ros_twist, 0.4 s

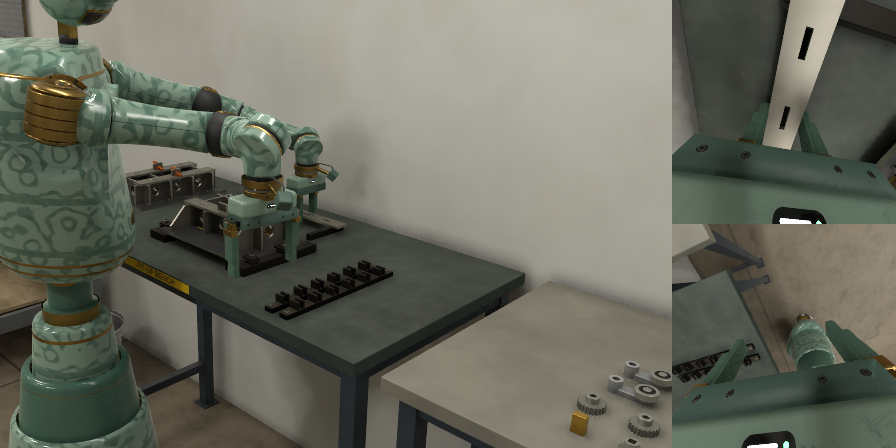R 392 -446 188, 0 0 -100, -86 -50 0, 110. L 594 312 16, 0 0 -100, -81 -58 0, 40. Base. Camera 267 -1600 650, 20 93 -32, 98 -20 3

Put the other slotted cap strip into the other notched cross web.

right_twist: {linear: {x: 0.000, y: 0.000, z: 0.000}, angular: {x: 0.00, y: 0.00, z: 0.00}}
right_gripper: {position: 0.110}
left_twist: {linear: {x: -0.001, y: -0.001, z: 0.030}, angular: {x: 0.01, y: 0.01, z: 0.00}}
left_gripper: {position: 0.030}
cmd_vel: {linear: {x: 0.000, y: 0.000}, angular: {z: 0.000}}
